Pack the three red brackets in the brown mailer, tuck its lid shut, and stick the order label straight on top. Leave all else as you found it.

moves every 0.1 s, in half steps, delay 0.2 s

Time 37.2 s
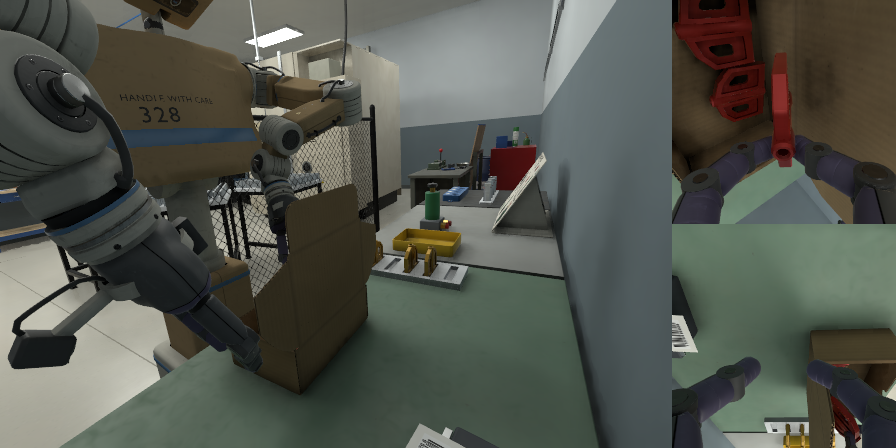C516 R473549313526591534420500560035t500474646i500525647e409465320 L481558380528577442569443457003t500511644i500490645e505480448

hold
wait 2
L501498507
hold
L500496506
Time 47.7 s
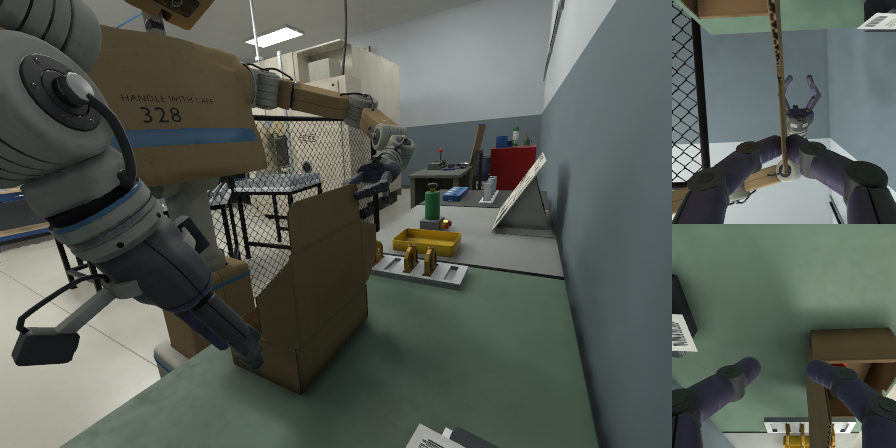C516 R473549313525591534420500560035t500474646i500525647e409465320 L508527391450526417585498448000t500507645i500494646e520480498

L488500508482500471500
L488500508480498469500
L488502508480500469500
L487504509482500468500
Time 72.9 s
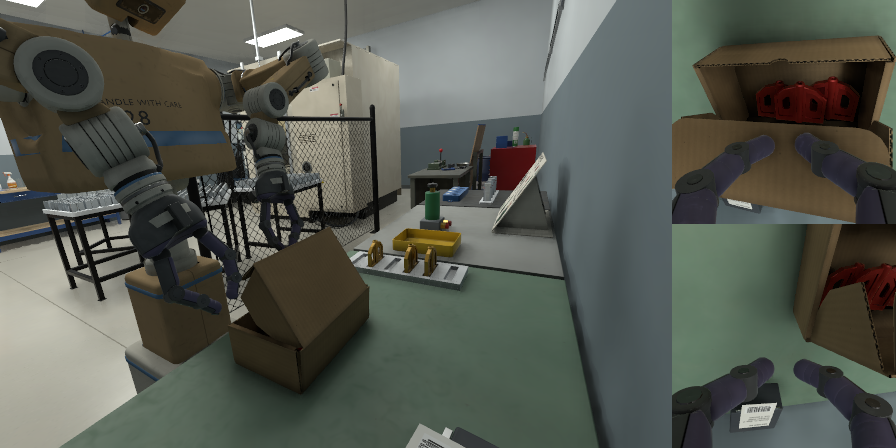C516 R460548342539592503546478586014t500484646i500515647e390455319 L471551394515591461559524577015t500517646i500485647e484454460

R558488571516498524500 L505508503499500501500
R556498581514500522500 L505508503t500500501
R546504582510500518500 L507508502
R525514567505500509500 L504510502t500501502
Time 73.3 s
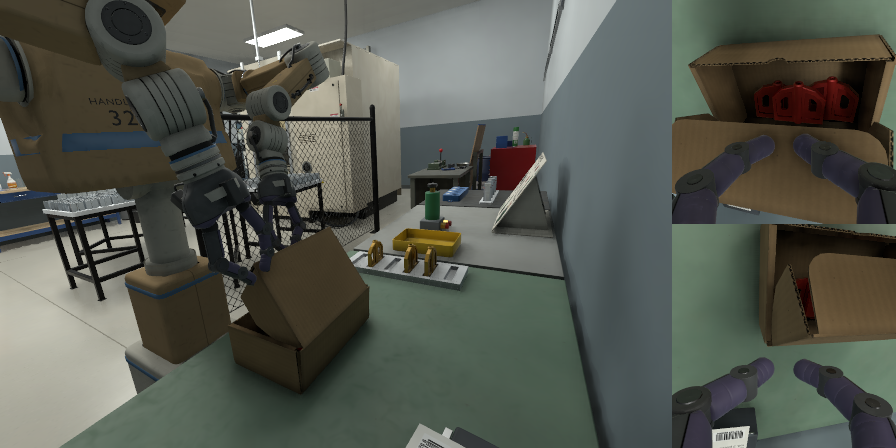C516 R472545355523596516549474583014t500484646i500515647e406455333 L473552394514591461559524577013t500515645i500485647e485456461

R507518553503500503500 L499516501
R489522536 L494524503t500503502
R479524527500500500500 L491532502t500503501
R470526521 L490538507
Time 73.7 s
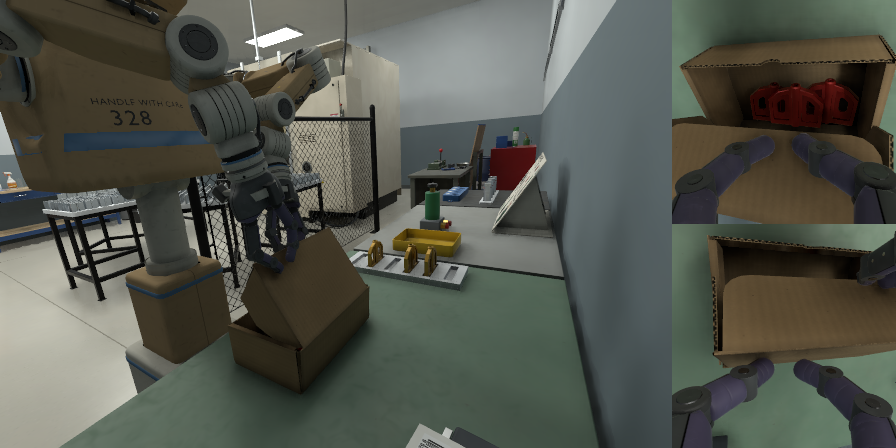C516 R475549367518596519550474583014t500485646i500515647e412459342 L473557395514591461559524577013t500515646i500485647e485459460

R468530521t500500501e496512490 L487544509
R469534520e499516493 L488542508
R471536518 L487536509
R475536517 L482526510t500501500
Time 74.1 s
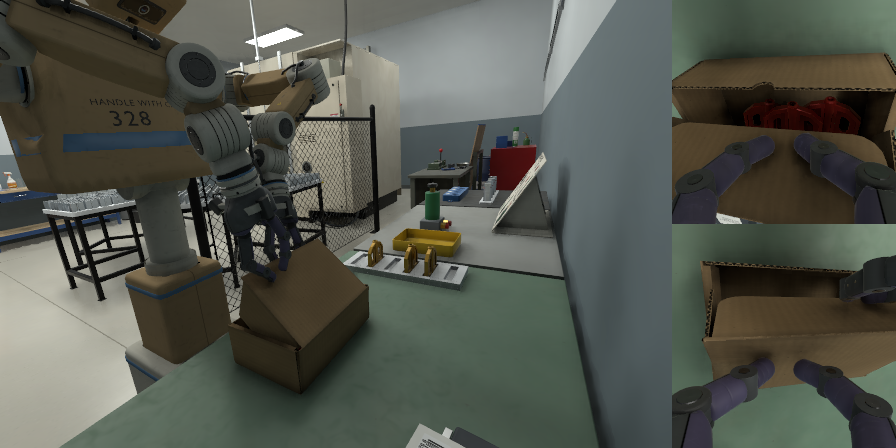C516 R470555371518597519550475583014t500485646i500515647e411462340 L471566396514591461559524577014t500516647i500485647e484467460

R478536514t500499500 L475512517
R482532510 L468494524t500500499e501494499
R485530508 L473480530t500499499
R485532508 L484474533
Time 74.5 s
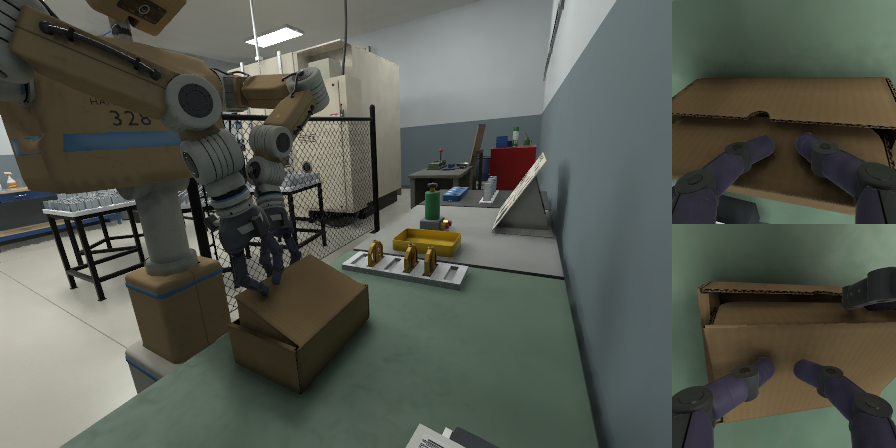C516 R466563373518596519550474583014t500485646i500515647e410467339 L466569399514591460559525577015t500517647i500485647e484469459

R488532508 L494478529t500499500
R490534507t500498501 L502484523
R493528504 L504490513
R496520501 L500496506
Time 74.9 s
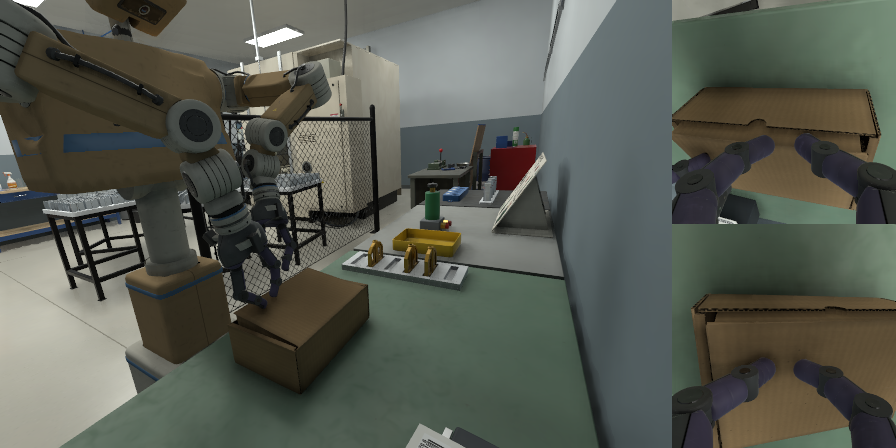C516 R464570375518596519550474583013t500485646i500515647e410472340 L465565405514591460559525577014t500516646i500485647e486466462

R497510500t500498501
hold
Rt500497501
hold
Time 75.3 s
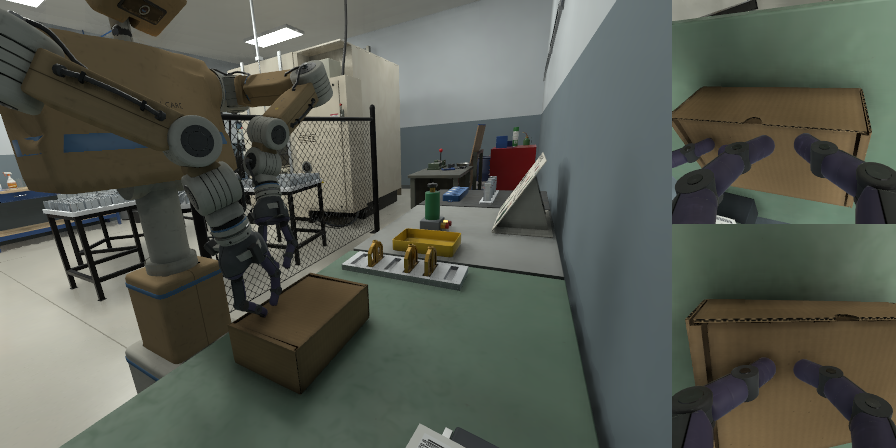C516 R463573375518596519550474583013t500486646i500515647e410474340 L465565406514591460559524577014t500516646i500485647e486465463

hold
Rt500496502
hold
L501498499
Rt500495502
L500498500
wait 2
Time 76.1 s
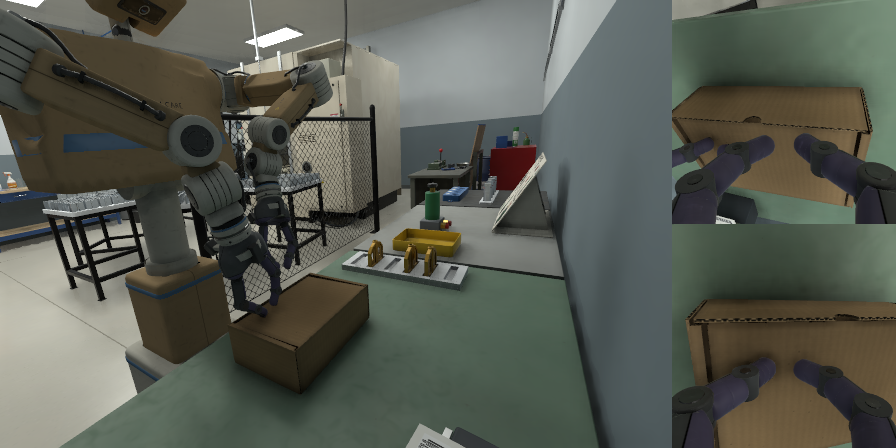C516 R463573375518596519550474583013t500485646i500515647e410474340 L466565405514591460559524577014t500516646i500485647e486466463

R497494503t500486501i500508500 L505490506t500495500i500505500
R497484500t500484501 L514482509
R499472499499498499500t500485500 L523472517500502500500t500495500i500505500
R500466497496496498500t500497500 L529466520500504500500t500495500i500505500
R503470489489490497500t500504499 L526470517500510497500t500495500i500505500
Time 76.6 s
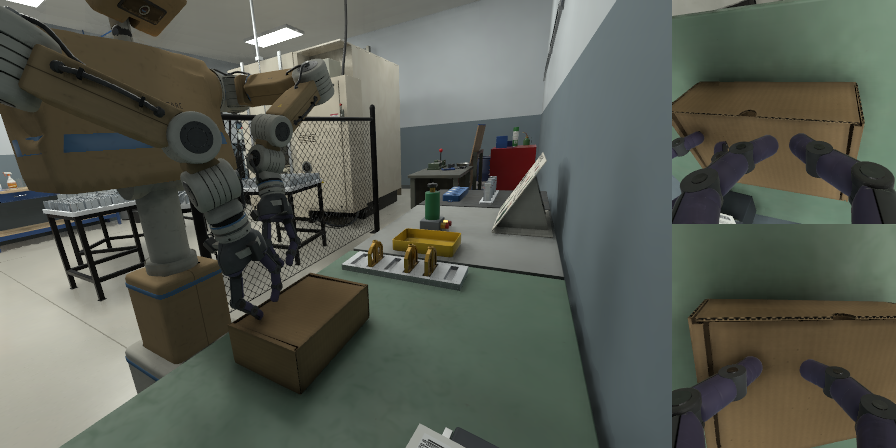C516 R463570375518596519549474583035t500471647i500522647e410472339 L469562407514591460559524577005t500511646i500489647e488463466

R507478483485484495500t500507500 L518480511502518493500t500495500i500505500
R510488478479480495500 L510492505502524493500t500498499i500504498e510502520
R511496474475478493500t500502500 L506498500502526493500t500494497i500510496e509510519
R510500472474478491500 L504500502503526492500t500490495i500516492
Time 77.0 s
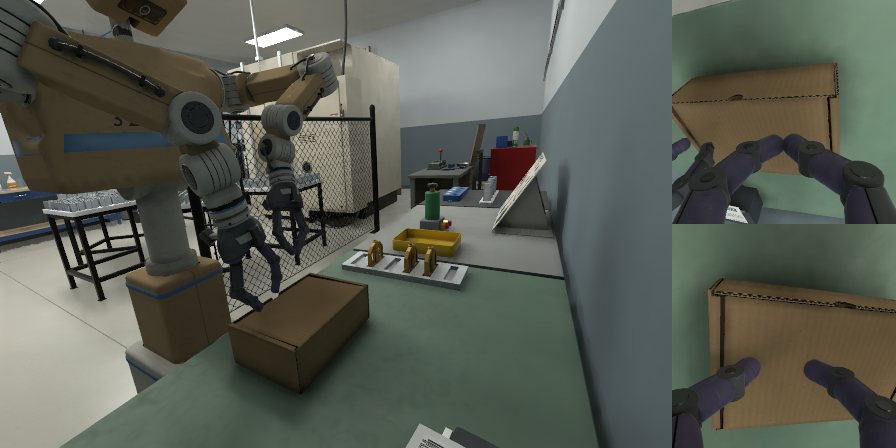C516 R465566371520597510539483590031t500476647i500523647e411467341 L473558409512591459569522569000t500507646i500493647e491459472

R510498472474476491500 L503500500503528492500t500488495i500517492
R510498472474476491500 L504500499503528492500
R510500472474476491500 L504500499502526493500e505508512
R510500472474476491500e504510507 L503500500500528492500e508512517
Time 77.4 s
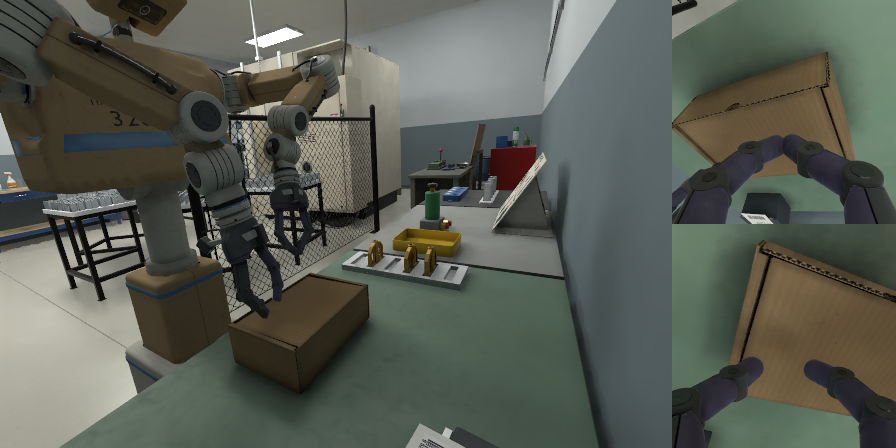C516 R468566364525597495522499598030t500476646i500523647e414465344 L475559409509591459583516554000t500506646i500494646e491459474

R511500474475476490500e501512504 L503500500502528490500
R510502472474476491500e499516501 L503500500503528492500e501504501
R510500472474476491500e497516497 L501498499502526493500
R509500471474476491500e496520496 L503500500502526493500
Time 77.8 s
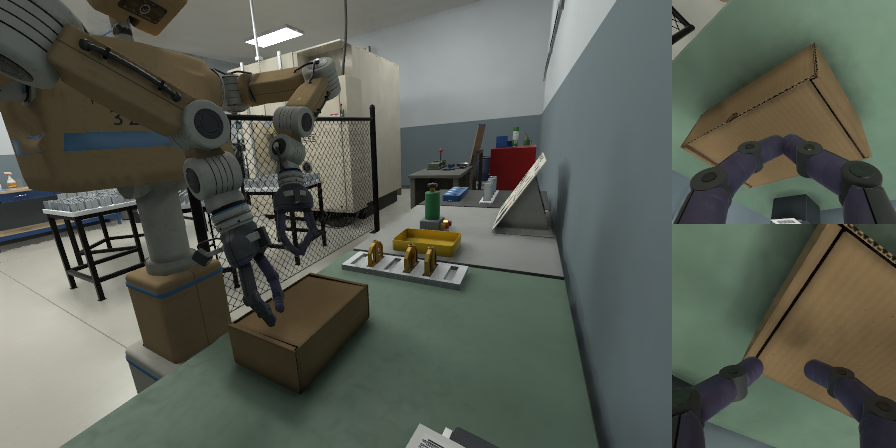C516 R472567358533593483504517598030t500476646i500523647e414467345 L476559409506591459593509536000t500505646i500494646e492460476

R509498471475478490500e495518494 L503498497503528492500e500504503
R509500471474476489500e492520491 L501500499502528490500
R510502472474476491500e492522491 L503502500502526493500e501508504
R510502472474476491500e491522490 L503500500503528492500
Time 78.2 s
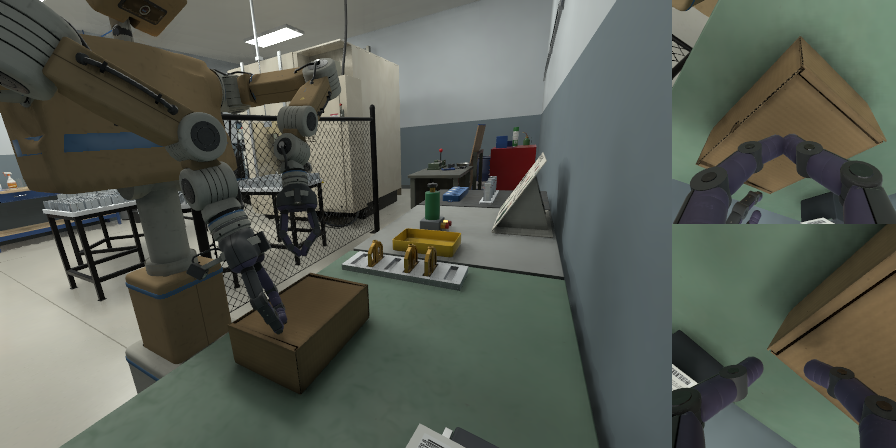C516 R474567351543586472489536593030t500476646i500523647e413470343 L477560409503591460599503516000t500505646i500494646e493461477

R510500469474476491500e489520488 L503500500502528490500
R509500471475476490500e488518487 L503500500502528490500
R510500469474476489500e487518485 L504500499503528492500
R509500471474476489500e485516484 L503500497502526493500e500506500
